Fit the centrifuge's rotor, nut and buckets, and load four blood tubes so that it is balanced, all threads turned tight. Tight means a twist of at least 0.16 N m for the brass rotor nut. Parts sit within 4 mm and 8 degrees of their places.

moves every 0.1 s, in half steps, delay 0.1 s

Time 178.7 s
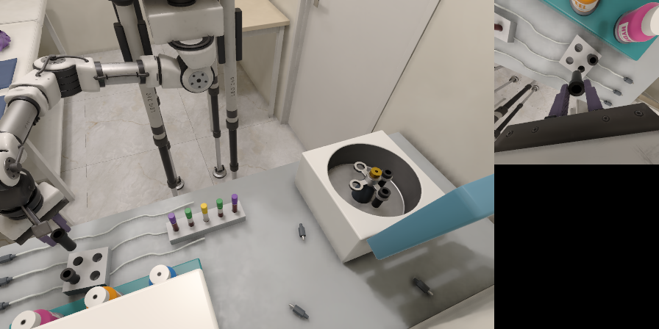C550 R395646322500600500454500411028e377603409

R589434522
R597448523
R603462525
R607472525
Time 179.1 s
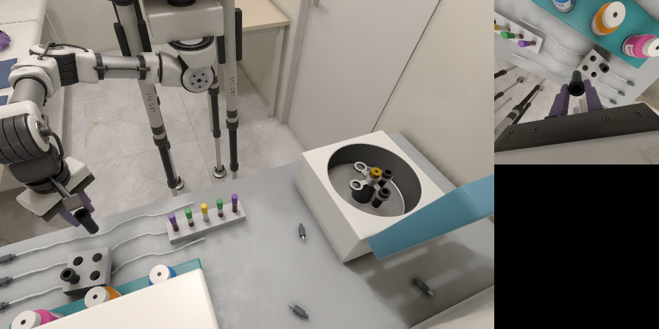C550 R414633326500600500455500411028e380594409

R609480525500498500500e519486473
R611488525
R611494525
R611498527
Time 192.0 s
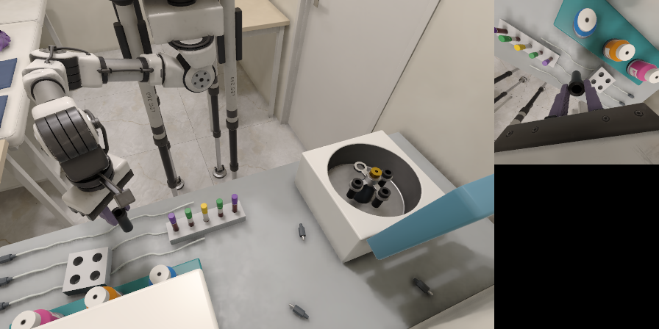C550 R435629326499600500461500408028e386591398

R607500541
R607500541
R607500541
R607500539
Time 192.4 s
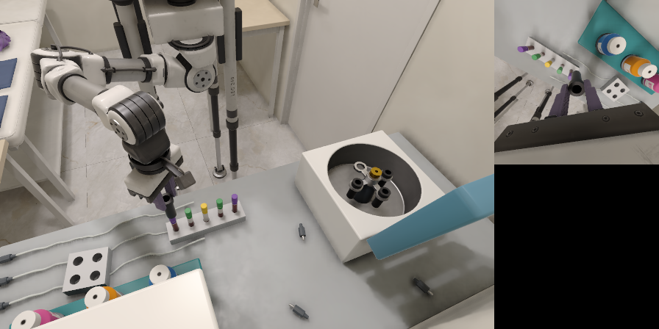C550 R461629336500600500461500408028e394587391

R607500541
R607500541
R607500541
R607500539e565500448
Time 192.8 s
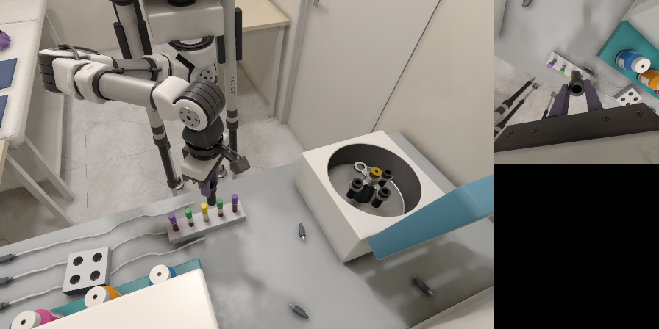C550 R484629345499600500461500408028e405582383

R607500539e571514442
R607500541e577504450
R607500541
R607500541e589500458
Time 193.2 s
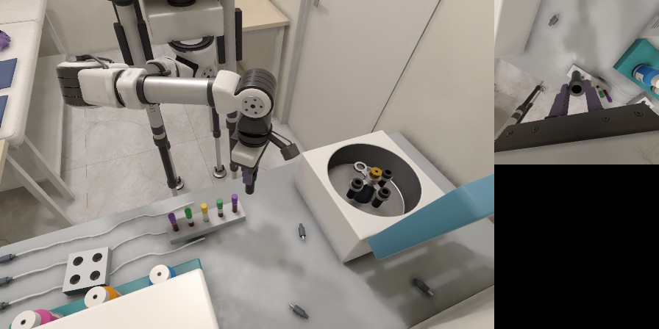C550 R507629353499600500461500408028e422582372

R607500541e593514456
R607500539500502498500e597508465
R607500539
R607498541
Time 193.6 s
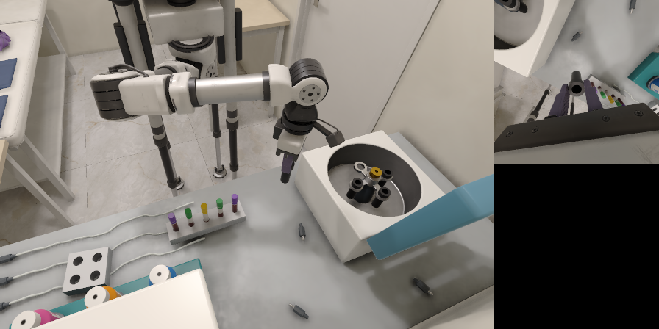C550 R529629362500600500460500408028e443583365

R607498543
R607500541
R605500541
R605500541
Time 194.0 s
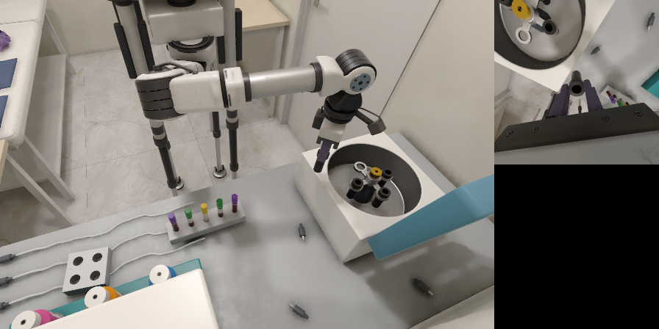C550 R552629371499600500460500408028e466581365

R607500541
R605506539
R595520536
R581534530
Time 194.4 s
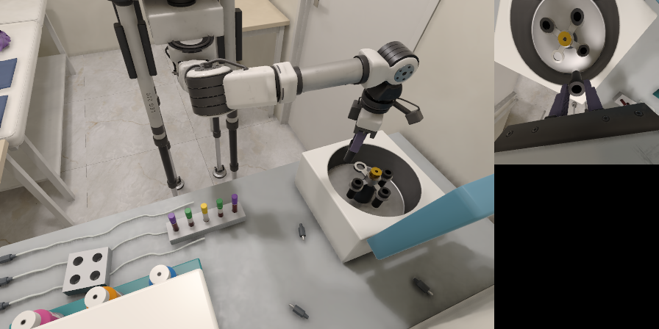C550 R575630380499600500460500408028e488582370

R553542519
R524542507
R506526500
hold
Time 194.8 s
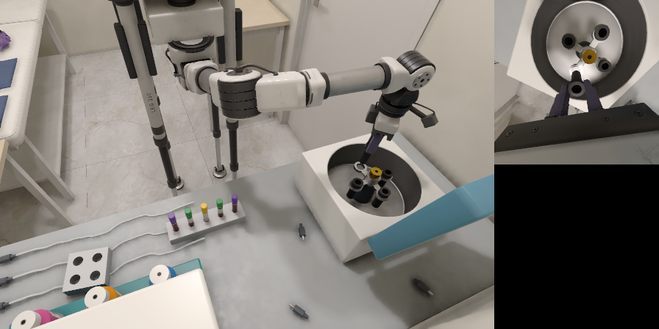C550 R584638383500600500460499408028e495586371

hold
hold
R500506500
R502512500498500502500
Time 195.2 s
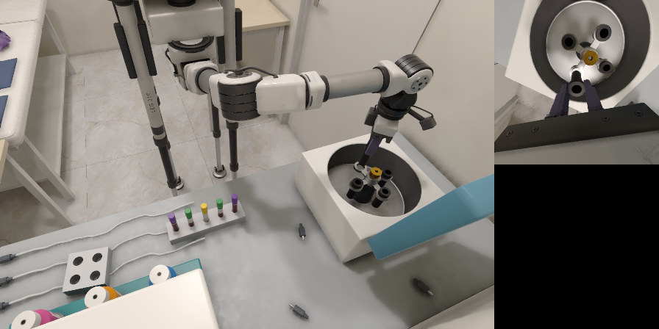C550 R584639384500600500460500408028e495586371

R502516500
R500516500
R500514498
R500512498
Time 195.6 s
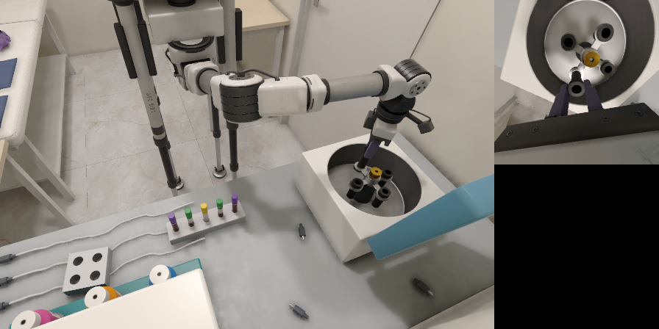C550 R584642384499600499460498408028e496587371

R500508500
hold
hold
hold
R500516500
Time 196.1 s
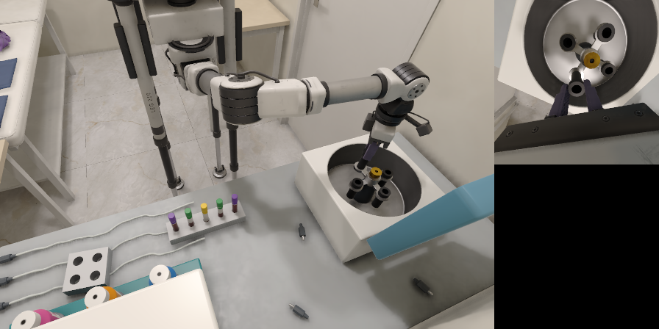C550 R584643383499600499460498408028e496588371

R500534500
R500548500
R500552500
R500542500
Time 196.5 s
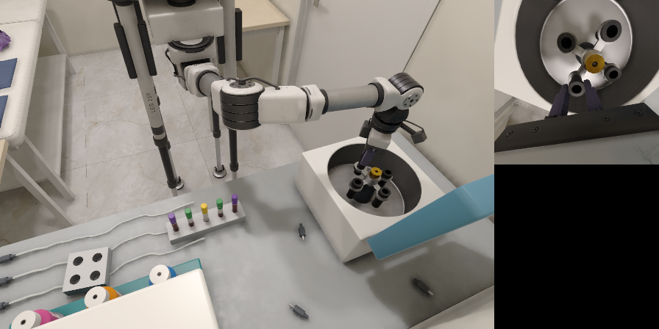C550 R584651383499600499460498408028e496591370

R500528500500500500510
R500514500500500500509
hold
hold
